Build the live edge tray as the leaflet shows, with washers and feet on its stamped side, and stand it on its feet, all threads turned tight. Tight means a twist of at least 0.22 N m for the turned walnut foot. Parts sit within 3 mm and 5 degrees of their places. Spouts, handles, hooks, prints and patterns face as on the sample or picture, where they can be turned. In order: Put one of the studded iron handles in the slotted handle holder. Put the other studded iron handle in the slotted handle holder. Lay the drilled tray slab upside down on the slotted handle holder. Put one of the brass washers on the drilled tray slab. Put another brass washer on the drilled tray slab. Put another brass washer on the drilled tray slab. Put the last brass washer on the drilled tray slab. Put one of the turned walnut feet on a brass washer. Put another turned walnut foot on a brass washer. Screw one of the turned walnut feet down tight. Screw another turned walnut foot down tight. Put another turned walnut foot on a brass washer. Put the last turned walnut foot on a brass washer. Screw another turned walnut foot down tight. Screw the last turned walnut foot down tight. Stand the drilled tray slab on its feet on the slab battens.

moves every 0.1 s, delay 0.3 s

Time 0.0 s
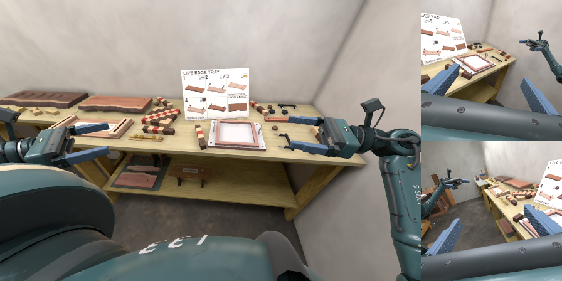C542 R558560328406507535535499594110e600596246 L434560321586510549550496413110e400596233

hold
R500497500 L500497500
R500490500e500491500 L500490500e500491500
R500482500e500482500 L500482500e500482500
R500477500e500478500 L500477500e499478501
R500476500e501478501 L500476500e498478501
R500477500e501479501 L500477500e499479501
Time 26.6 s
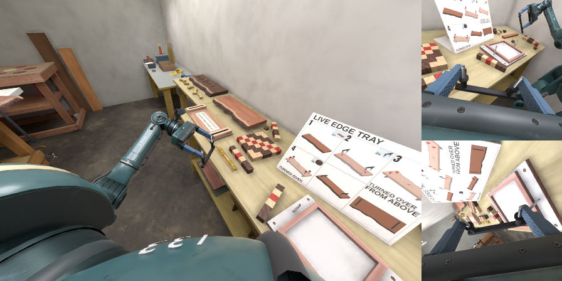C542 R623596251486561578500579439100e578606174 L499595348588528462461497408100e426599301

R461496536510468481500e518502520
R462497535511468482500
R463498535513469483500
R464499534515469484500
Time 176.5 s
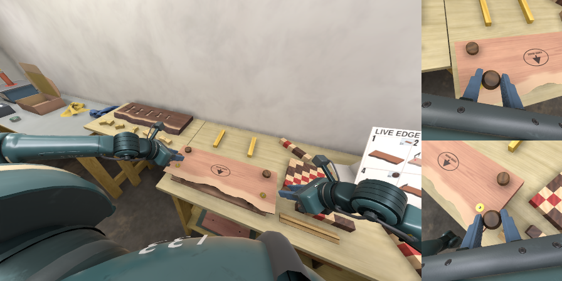C542 R563609309471579554588500547032e626575222 L470608347549572549571500429032e381543288

R492511499 L489512496
R496508499 L494508497
R498504500 L498504499
R499501500
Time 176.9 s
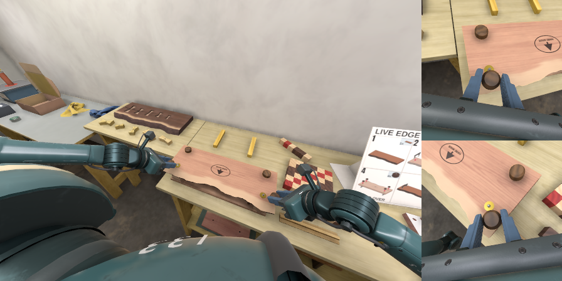C542 R556616308471579554588500548032e622581224 L462615344549572549571500429032e379538284

hold
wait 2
R498501504 L502501502
R495502508 L504502504500499500500
R492503513 L507503508
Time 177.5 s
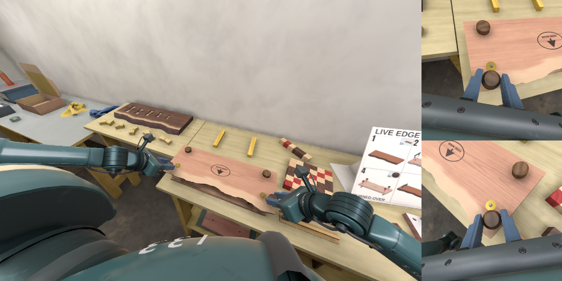C542 R555618308471579554588500548032e621582224 L461617344549572549571500429032e379538284

R491504515 L509503511
R493504513 L510503511
R494503509 L510503510
R497502505 L508502508
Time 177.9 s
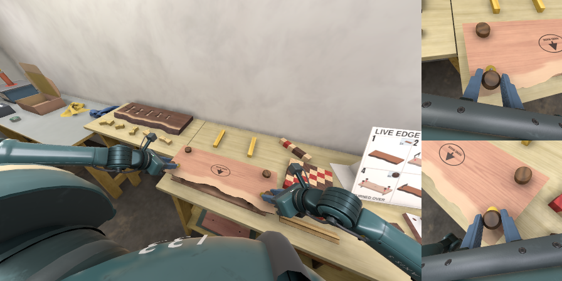C542 R552619312471579554588500548032e619584227 L464618346549572549571500430032e379541286

R500502502 L505501505
R500503500 L502502502
R499504499 L500502501
R499504499 L500503500
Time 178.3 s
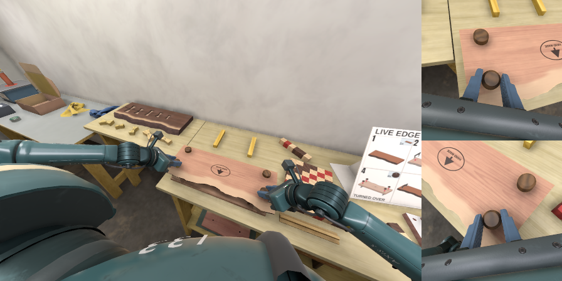C542 R551620316471579554588500548032e617586231 L467619350549572549571500430032e381546289

R500505500 L500504500
L500505500
L500505500
hold
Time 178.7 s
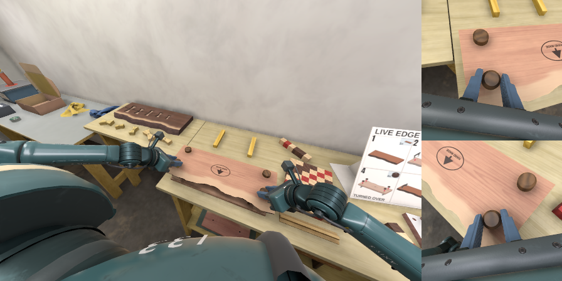C542 R551621316471579554588500548032e617587231 L468620351549572549571500430032e382548290

R499502500
hold
hold
R500500500500500500500
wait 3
R500500500500500500520 L500502500500500500520
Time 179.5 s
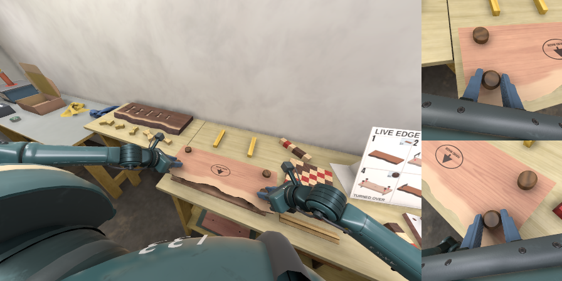C542 R551622316471579554588500548032e616587231 L468621351549572549571500430032e382548290

hold
hold
hold
hold
R500500501
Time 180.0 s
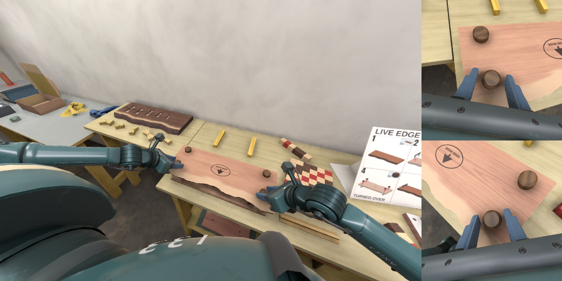C542 R551622316471579554588500548047e616587231 L468622350549572549571500430051e382548290

R500501500497500498500 L500500501497500503500
R500501499489499494500 L499500502491500510500
R500501499485493488500 L499501501482493512500
R500501499487477480500 L500502499472476507500
R501501498489463476500 L499502498469461503500
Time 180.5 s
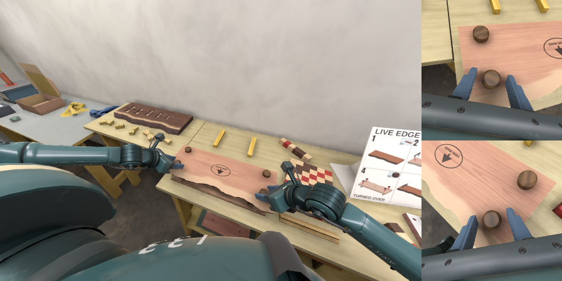C542 R551622316472580553588499548052e616587232 L468622351547574548571500430052e382549291

R502501498489456477500 L498502498470454504500
R502501499487454480500 L498502498473451507500
R501501499485454484500 L499503498477450511500e532519528
R501501499487454488500 L499502498482451511500
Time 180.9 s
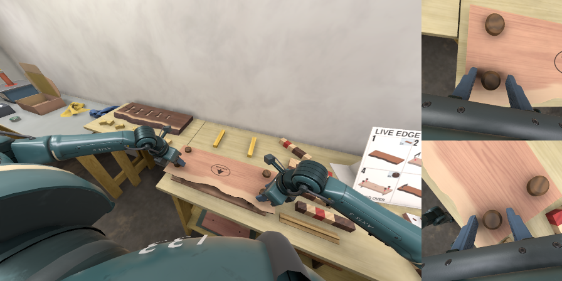C542 R551623315484594529567489573052e613580248 L467622350526592527590487458052e388557299

R501501499493453493500 L499501499490451506500
R500500500498453498500 L499500499497450502500
R500499500500454500500 L499500499500450501500
R500500500500454501500 L500500500501450500500
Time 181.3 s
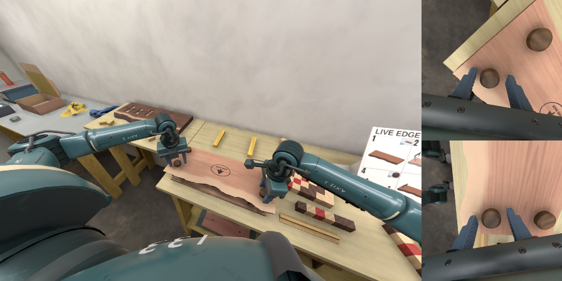C542 R551623314498600502501498600052e607571262 L467623349502600502594497535052e401565309

R500501500500454501500 L500501500501450500500
R500500500500454500500 L500500500501458500500
R500499500500453500500 L500500500500477500500
R500500500500453500500 L500500500500493500500
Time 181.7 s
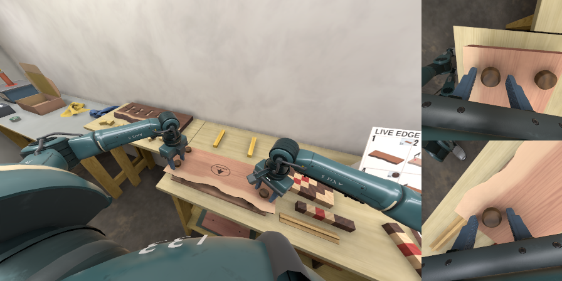C542 R551623315500600500435500576052e607567265 L466623349500600500544500590052e403568310

R501500500500453500500
R500500500500461500500
R500500500500479500500
hold
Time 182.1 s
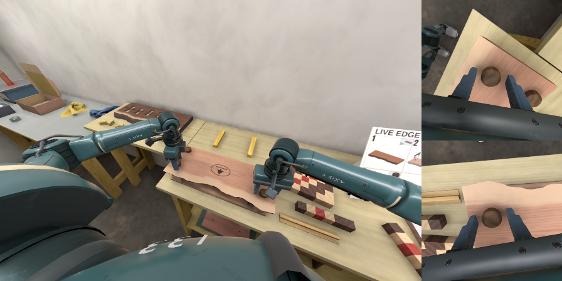C542 R551623315500600500401500516052e608563266 L466623349500600500505500600052e403569309

hold
R499501500500501500491 L499500500500500500491
R499501500500501500476 L498499499500500500475
hold
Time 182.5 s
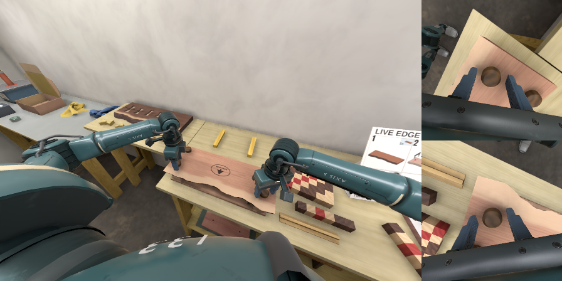C542 R551623315500600500402500479052e608562266 L466623349500600500505500600052e403569309

hold
hold
R500500499500503500500 L500500500500504500500
R500500499500522500495 L500500500500521500500
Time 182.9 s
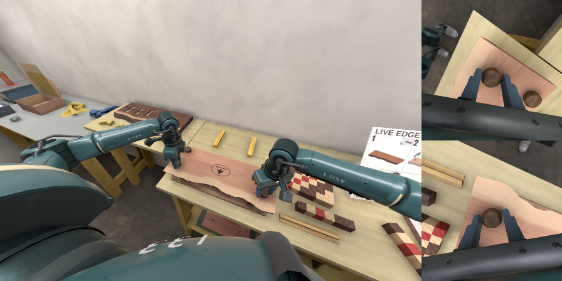C542 R551623315500600500402500480033e608562266 L466623349500600500505500600033e402569309

R500501500500542500500e499512496 L500501500500540500500
R500501500500550500500 L500501500499549500500
R500501500500552500500 L500501500499550500500
R500501500500553500500 L499501500499550500500
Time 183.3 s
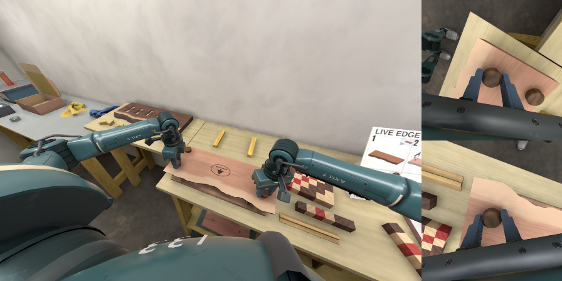C542 R551623314500600500400500494032e608562266 L466623349500600500519500598032e402568309

R500501500500552500500 L499501500500550500500
R499501500500552500500 L499501500500550501500
R499501500500553500500 L499501500500550501500
R499501500500552500500 L499501500499550500500
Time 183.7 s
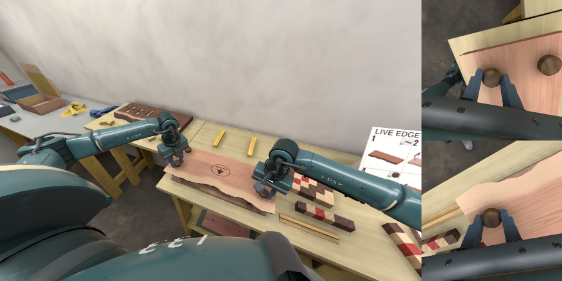C542 R551624314500600500425500566032e607567265 L466623349500600500581500559032e402567310

R499501500500552500500 L499501500499551501500
R499501500500552500500 L499501500500550501500
R499501500500553499500 L499501500500550500500e499493502
R499501501500552499500 L499501501500550500500
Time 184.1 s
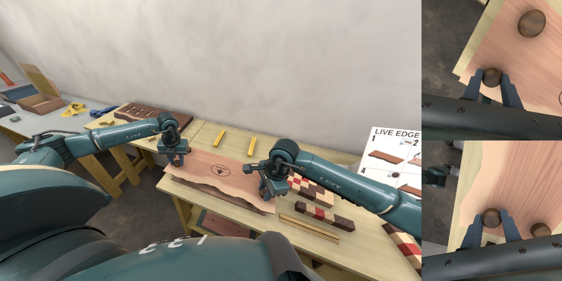C542 R551624314500600500495500600032e606571264 L466623349500600500599500486032e401565310

R499501501500552500500 L499501501500550501500
R499501501501552500500 L499501501500550501500
R499501501501552500500 L499501501499550500500
R499501501500553500500e492515495 L499501501500550500500
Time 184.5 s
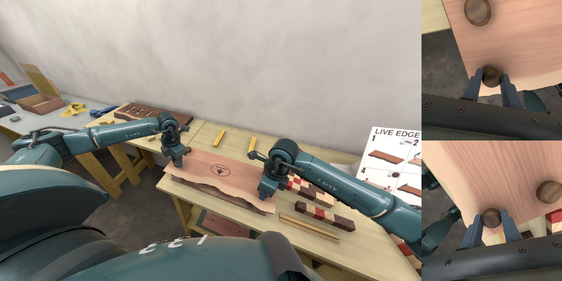C542 R551624314500600500568500574032e604576263 L466623349500600500562500421032e401563311

R499501501500553500500e496507498 L499501501500550501500
R499501501500552499500 L499501501500550501500
R500501501500552499500e500499501 L499501501500550500500
R500501501500552500500 L499501501499550500500
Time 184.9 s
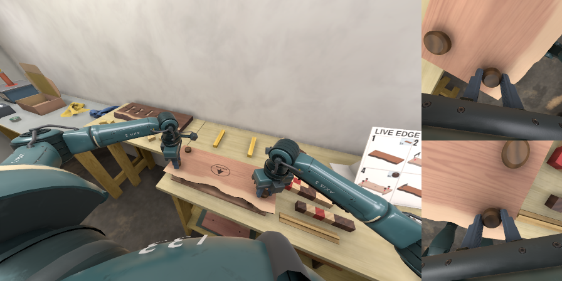C542 R551624314500600500600500503032e602581261 L466623349501600500490500400032e401562311

R500501501500552500500e501498501 L499501501500550501500
R500501501500552499500 L499501501500550501500
R500501501500553499500e500500500 L499501501500550501500
R500501500500553500500e500499500 L499501501499550501500
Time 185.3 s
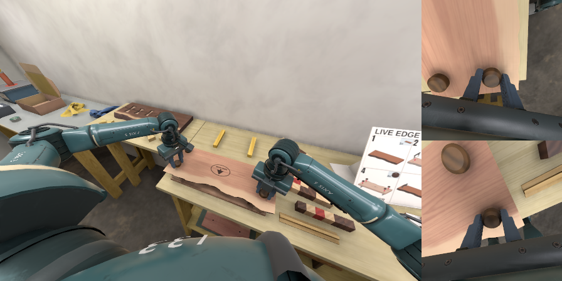C542 R551624314500600500572500431032e601582260 L466623349501600500424500435032e401561311

R500501500500549500500 L499501501499550501500
R500501500500530500500 L499501501500550500500
L499501501500547500500
L499501501500529501500
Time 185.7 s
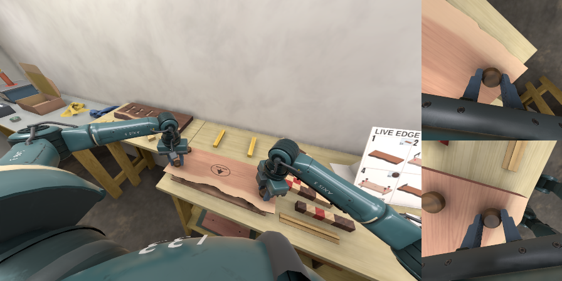C542 R551624315500600500501500400032e602582261 L466623349500600500400500505032e401560312

hold
hold
hold
R500501500500500500510 L499501501500500500510
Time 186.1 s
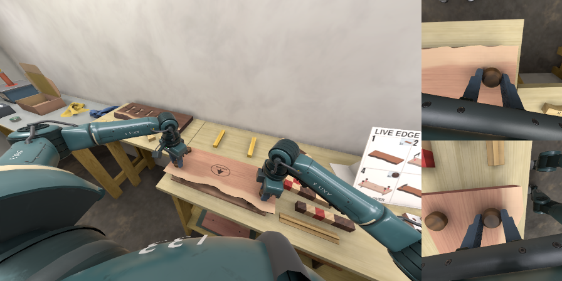C542 R551624315500600500474500403032e601583260 L466623349500600500422500563032e401559312

hold
hold
hold
R500499500500489500500 L500499500501488500500
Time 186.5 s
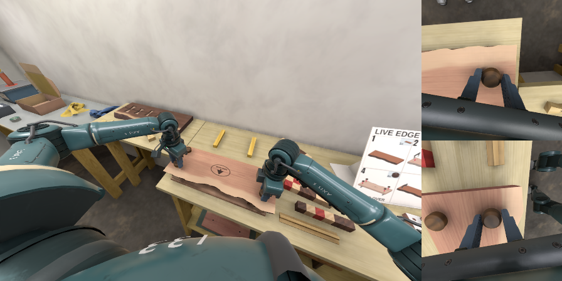C542 R551624314500600500474500403039e601583260 L466623349500600499423501564040e401559312

R500499500500469500500 L500499500501467500500
R500499500500454500500 L500500500500453500500
R500500500500450500500 L501500500500450500500
R500500500500450500500 L501500500500449500500
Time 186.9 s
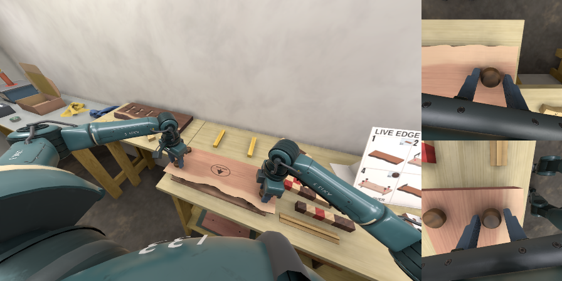C542 R551624314500600500488500401042e601583260 L466623349500600500415500552042e401559312

R500500500500450500500 L500500500500449500500
R500500501500449500500 L500500500501448500500
R500500501500449500500 L500500500501448500500e499499500
R500500500500450501500 L500500500501449499500
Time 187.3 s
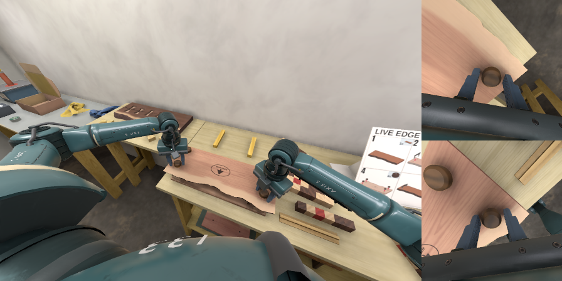C542 R551624314500600500559500419042e604578262 L466623349500600500402500479042e401560311

R500500500500450501500 L500500500500449499500
R500500500500449500500 L500500499500449500500
R500500500500450500500 L500500500500449500500
R500499500500450500500 L500500500501449500500
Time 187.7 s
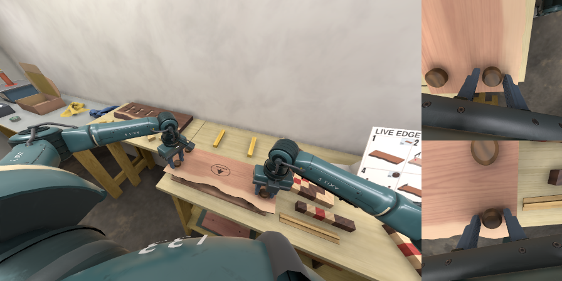C542 R551624314500600500599500483042e605572263 L466623349500600500446501416042e401560311

R500500500500450500500 L500500500501449500500
R500500500500449500500 L501500500500448500500
R500500500499450500500 L500501500500449500500
R500500500500450500500 L500500500501449500500
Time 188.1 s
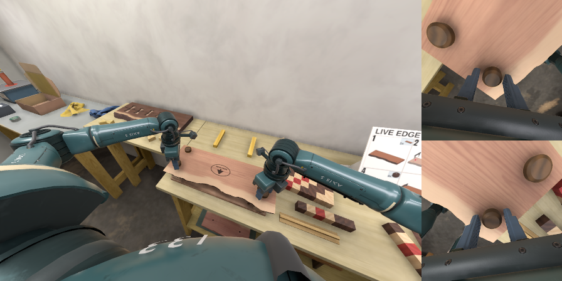C542 R551624314500600500582499557042e607568264 L466623349500600500521500402042e401562311

R500500500500449501500 L500500500501449500500
R501500500500449501500 L500500500500448500500
R500500500500449500500 L500500500500448500500
R500500500500450500500 L500500500501449500500e499500499
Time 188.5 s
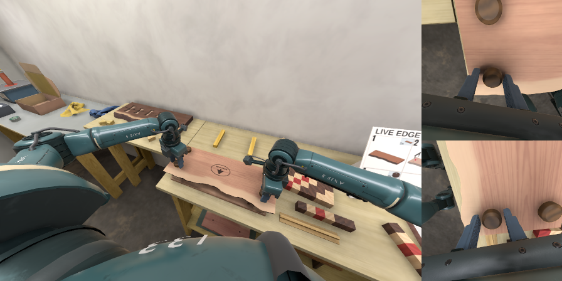C542 R551624314500600500520500598042e607564266 L466623349500600500583500445042e401564310

R500500500500450500500 L500500500501449500500
R500500500500450500500 L500500500501449500500
R500500500499449500500 L500501500500448500500
R500500500499450500500 L501500500500449499500
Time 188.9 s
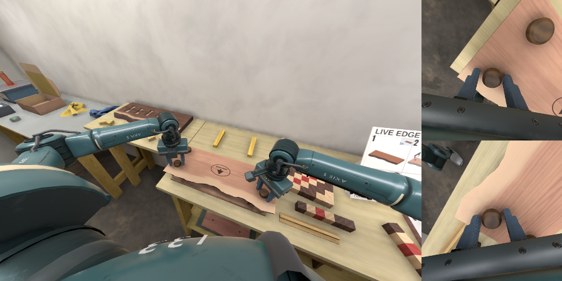C542 R551624314500600500446499584042e608561266 L466623349500600500598500520042e402565310

R500500500500449500500 L500500500500449500500
R500500500500449500500 L500500500500449500500
R500500500500450500500 L500500500501449500500
R500500500500461500500 L500500500501460500500
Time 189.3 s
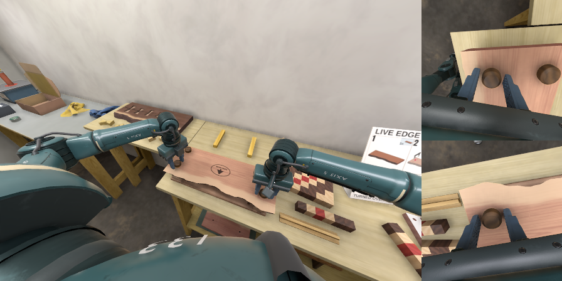C542 R551624314500600500403500523042e608558267 L466623349500600500555500583042e402567309

R500499500500481500500 L500500500500481500500
R500500500
hold
R500500500500501500485 L500500500500500500485
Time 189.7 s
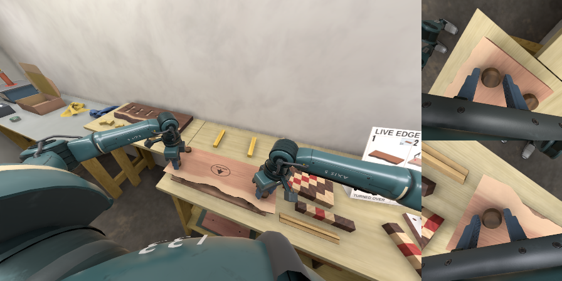C542 R551624314500600500408500461042e608556268 L466623349500600500494500600042e402569309

hold
hold
hold
R500500500500512500500 L500500500500512500500
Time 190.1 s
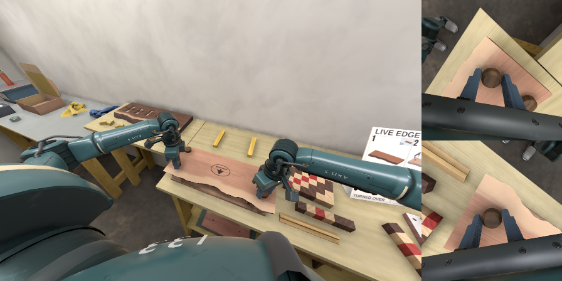C542 R551624314500600500408500460033e608556268 L466623349500600500493500600033e402569309

R500500500500532500500 L500500500500533500500
R500500500500547500500 L500500500500547500500
R500501500500551500500 L500500500500551500500
R500501500500552500500 L500500500499552500500
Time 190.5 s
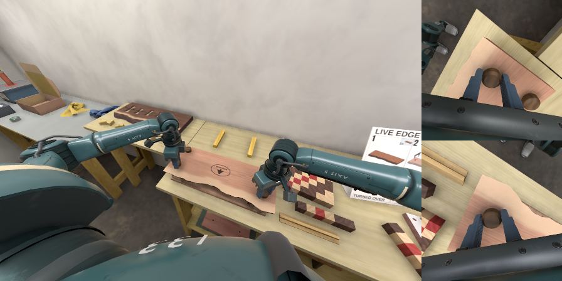C542 R551624314500600500404500473032e608556268 L466623349500600500507500600032e402569309

R500501500500552500500 L500500500499551500500
R500501500500552500500 L500500500500551500500
R500501500500552500500 L500500500500552501500e500493503
R500501500500551500500 L499500500499552501500
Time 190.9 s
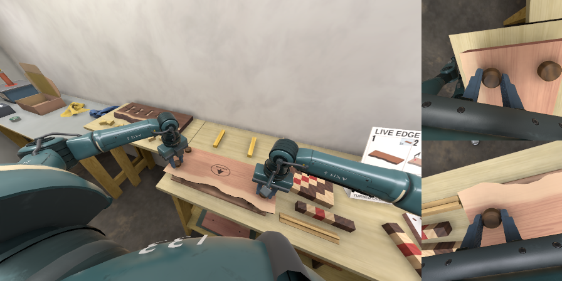C542 R551624314500600500412500548032e608558267 L466623349500600500575500567032e402567309

R500501500500551500500 L499500500499552500500
R500501500500552499500 L499500500500552500500
R500501500500552499500 L499500500500551501500
R500501500500552500500 L499500500500552501500
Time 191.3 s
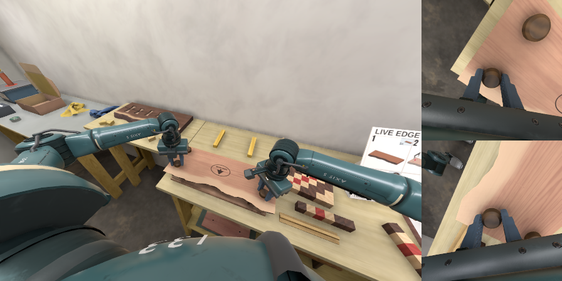C542 R551624314500600500472500596032e608562266 L466623349500600500600500494032e401565310

R500501500500552500500 L499500500500552501500
R500501500500552500500 L499500500500552501500
R500501500500552500500 L498500500500552501500
R500501500500551499500 L498500501499551501500
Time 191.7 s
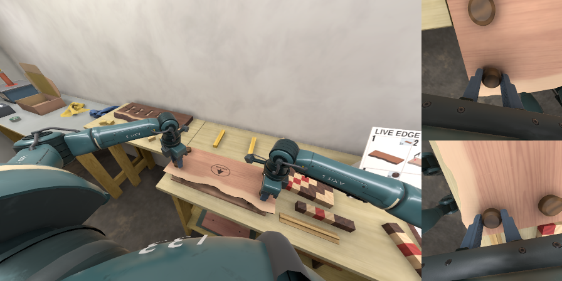C542 R551624314500600500549500587032e607565265 L466623349500600500566500425032e401564311

R500501500500552499500 L498500501499551501500
R500501500500552500500 L498500501500551500500
R500501500500552500500 L498500501500552500500
R500501500500551499500 L498500501500552501500
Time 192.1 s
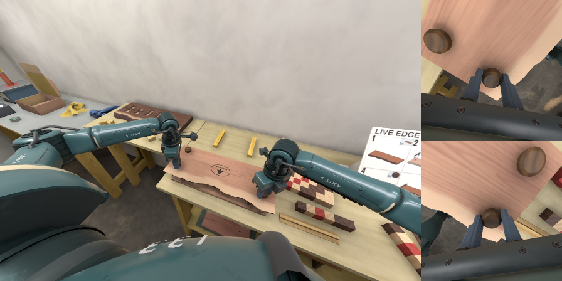C542 R551624314500600500596500527032e607569264 L466623349500600500494500400032e401562311

R500501500500552499500 L498500501500552501500
R500501500500552500500 L498500501500551501500
R500501500500552500500 L498500501500551501500
R499501500499551499500 L498500501500552501500e500494502
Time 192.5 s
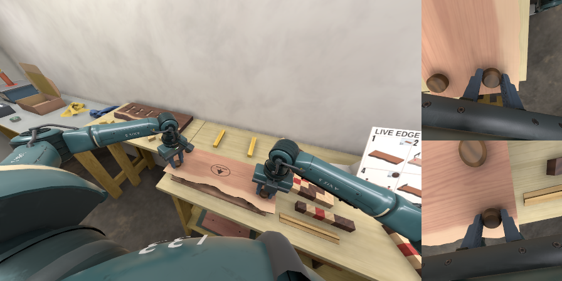C542 R551624314500600500587500451032e605573263 L466623349501600500425500434032e401561311

R499501500499551500500 L499500501500552501500
R499501500500551500500 L499500501500551501500
R499501500500552500500 L499500501500552501500
R499501500500540500500 L499500501500540501500
